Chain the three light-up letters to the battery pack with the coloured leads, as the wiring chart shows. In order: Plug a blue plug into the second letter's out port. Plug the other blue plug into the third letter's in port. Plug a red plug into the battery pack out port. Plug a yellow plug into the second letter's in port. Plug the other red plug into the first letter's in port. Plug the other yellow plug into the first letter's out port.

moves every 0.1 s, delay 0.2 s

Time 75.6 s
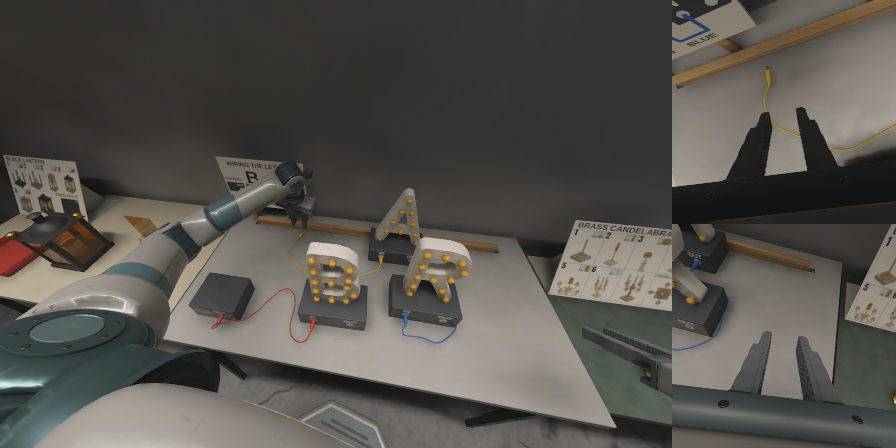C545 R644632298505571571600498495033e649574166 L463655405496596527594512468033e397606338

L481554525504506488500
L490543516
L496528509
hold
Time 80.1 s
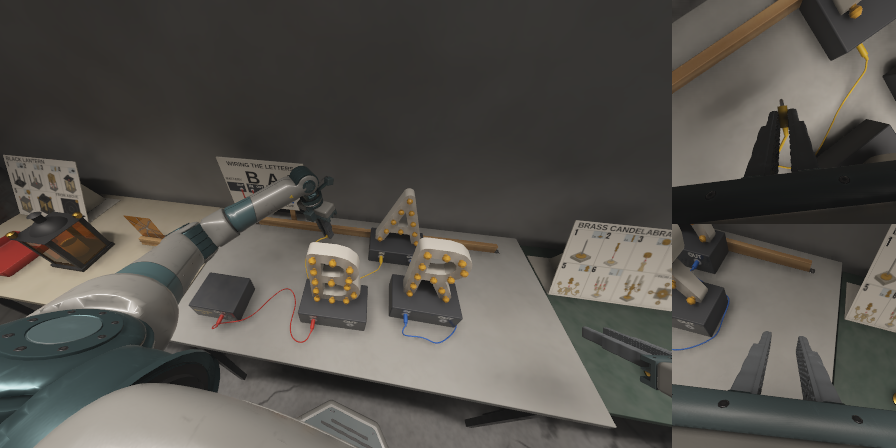C545 R644632298505571571600498495033e650574166 L495657393524597507578485439012e409608343

L553455444492505505500e544457532
L546451440488500501500e533449530
L541448436485496497500e528458522
L536447432482492494500e523474513
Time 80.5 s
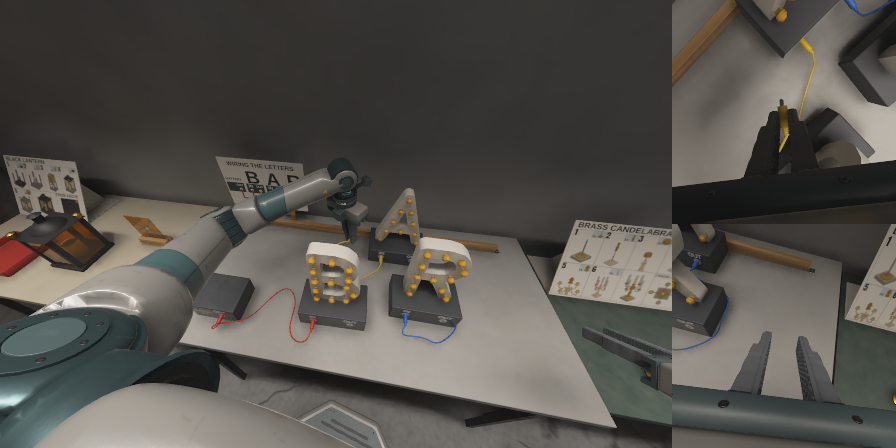C545 R644632298505571571600498495033e649574166 L514646378513599501570492429012e427601352

L533449428482489492500
L528454423483486490500
L523462419485483488500
L513479418490480488500
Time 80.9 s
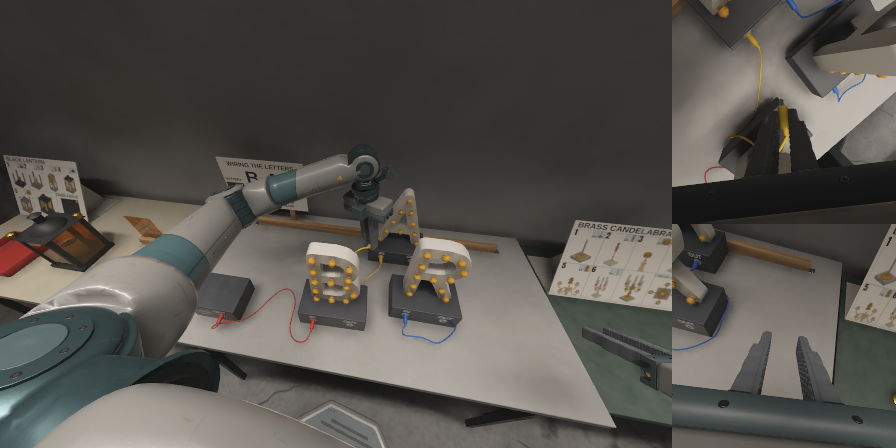C545 R644632298505571571600498495033e649574166 L527631358517598487574478436012e434591357

L503498421495478490500
L490523429502477494500
L481542438507477499500
L474558448512479503500
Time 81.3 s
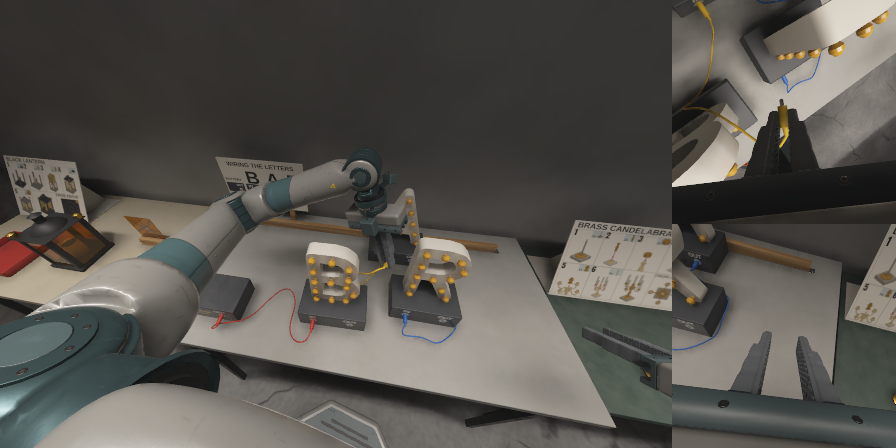C545 R644632298505571571600498495033e649574166 L532623334532593481581463454012e435596355

L470566457515481507500e502538479
L467572465516484510500e506534480
L465574472517486512500e509532480
L464577477517487513500e515523486
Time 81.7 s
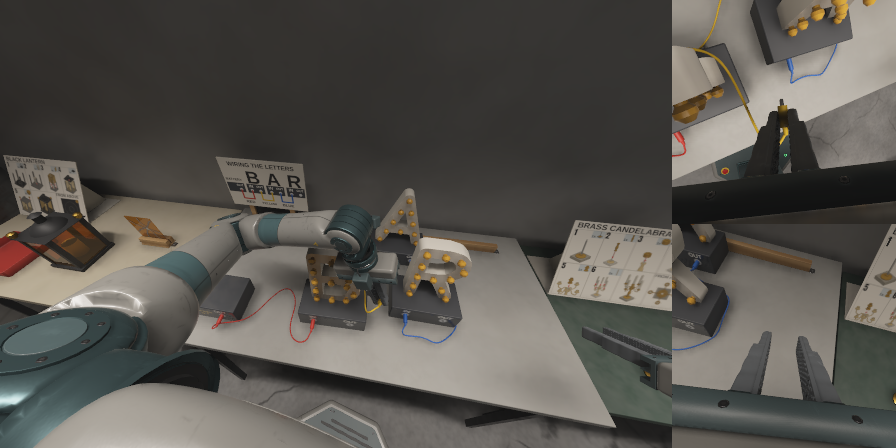C545 R644632298505571571600498495033e650574166 L526639317533594499590468471012e433609349

L464577481518489514500e524511495
L466574486517491514500e531500503
L470568492515493513500e535494506
L477555501511495510500e530488509
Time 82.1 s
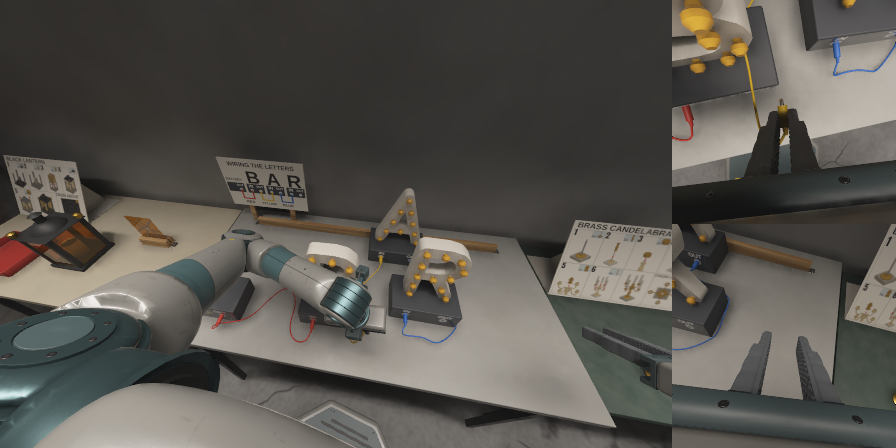C545 R644632298505571571600498495033e650574166 L516662309519596520597485481012e437617344

L485539508e521483511
L492522509503498503500e512485510
hold
hold
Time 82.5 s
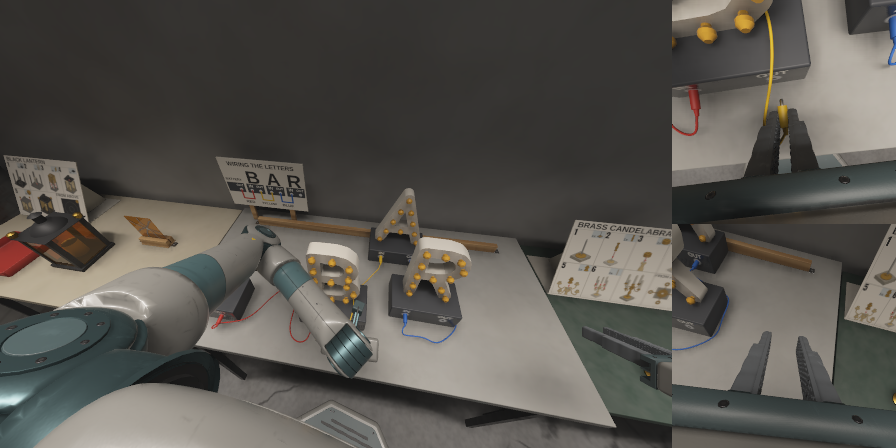C545 R644632298505571571600498495033e649574166 L509681308506594535599499486012e446614346

hold
L499500500
hold
L499500501
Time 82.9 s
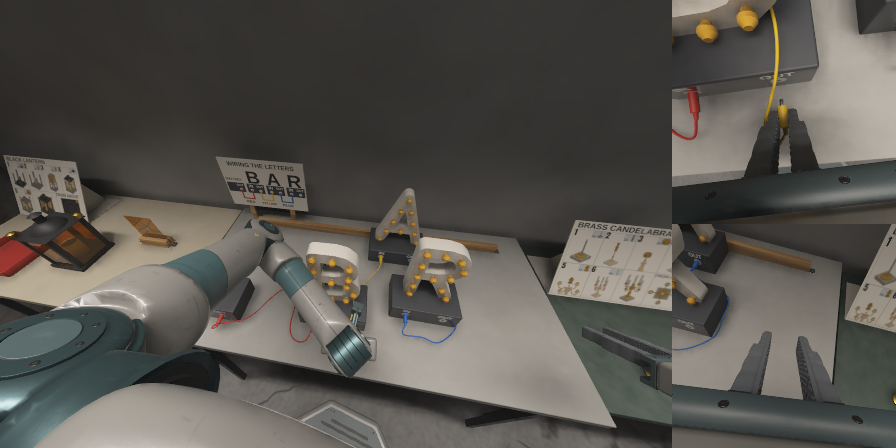C545 R644632298505571571600498495033e649574166 L508684310505593535599500487012e448612347

L499502507501500500500
L500503513502500500500
L501503518
L502502518
L502501517
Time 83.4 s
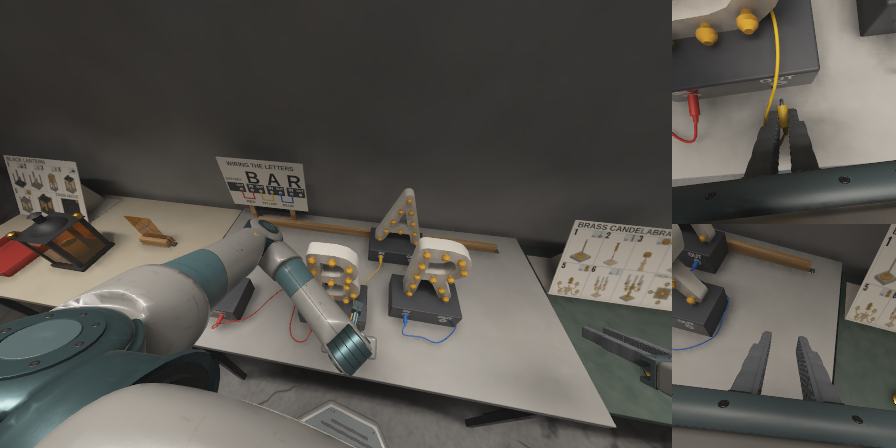C545 R644632298505571571600498495033e649574166 L508685311504593536599501487012e447611348

L501500515
L501499513
L501498515e497490506
L501498513
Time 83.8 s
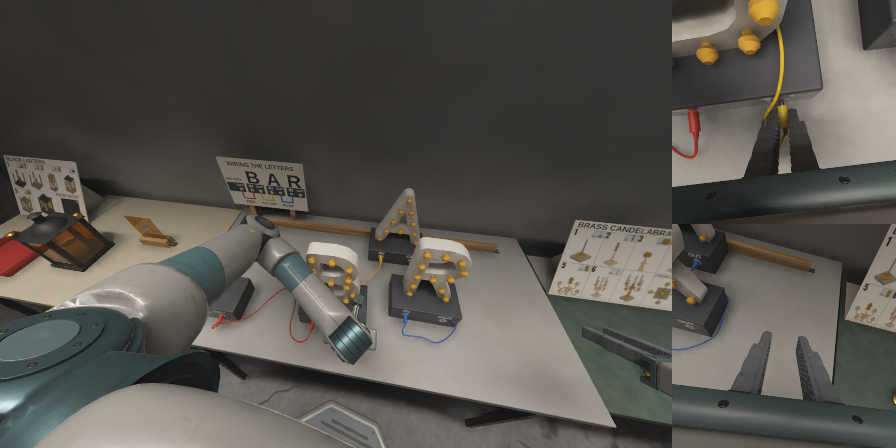C545 R644632298505571571600498495033e649574166 L509685316504593536599501487012e445609349

hold
L500498505
L499498497
hold
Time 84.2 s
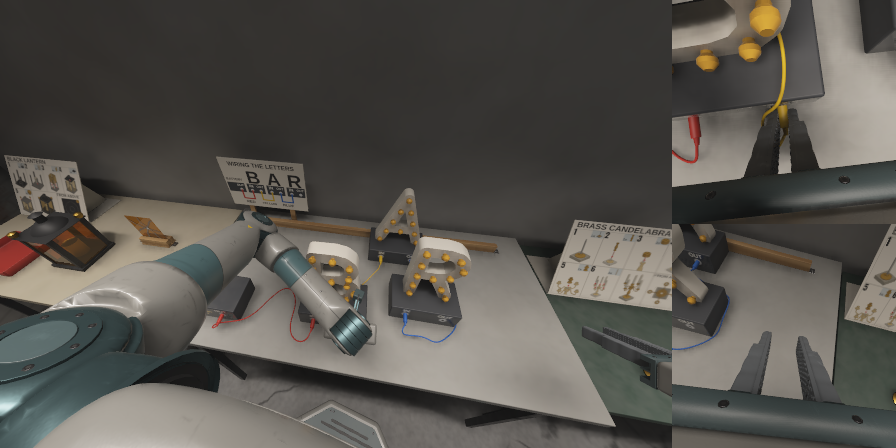C545 R644632298505570571600498495033e650574167 L509685319504594535599501487012e444607351

hold
L499498499
L499498501
hold
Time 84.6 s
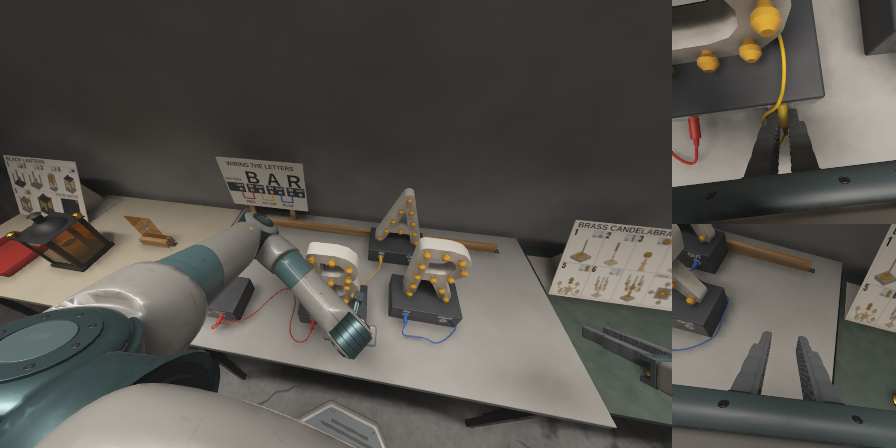C545 R644632298505571571600498495033e649574166 L509685318504593537599501487012e445608350

hold
hold
hold
L499499500500500500500
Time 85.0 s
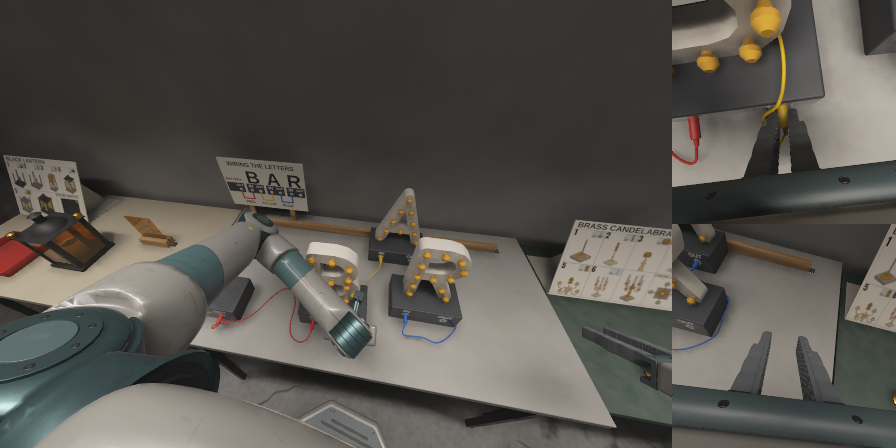C545 R644632298505571571600498495033e649574166 L509685318504593536599501487012e444608350

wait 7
L499499500500500500518
L499499500501500500500
L499498500
L499499499501500499500
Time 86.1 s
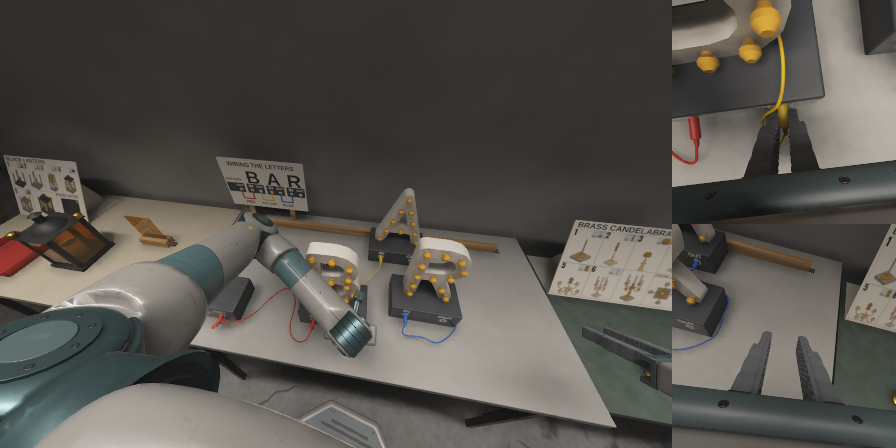C545 R644632298505571571600498495033e649574166 L509685319504593536599501487025e444608350

L499496498
L498487494
L498476491500500500504e512488506
L499466488e521479511
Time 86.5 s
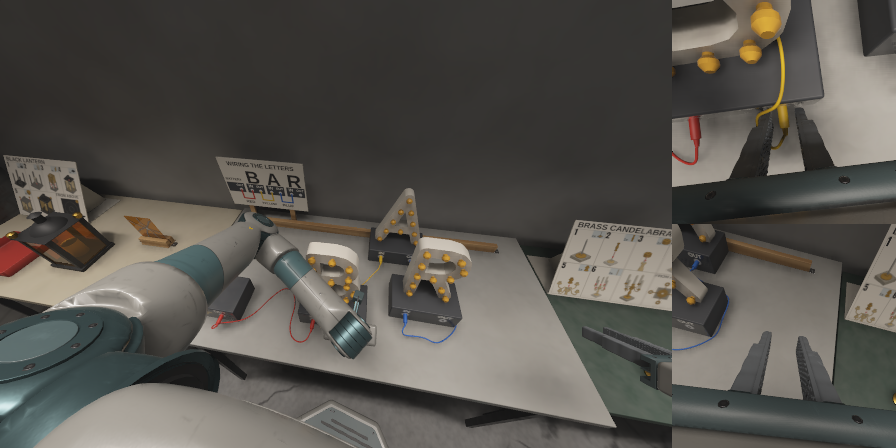C545 R644632298505571571600498495033e649574166 L509685318505593537599500487030e444608350

L501460487e530469515
L506454487499500500500e536461517
L511449489497499500505e539452518
L517445491496499501500e537451517
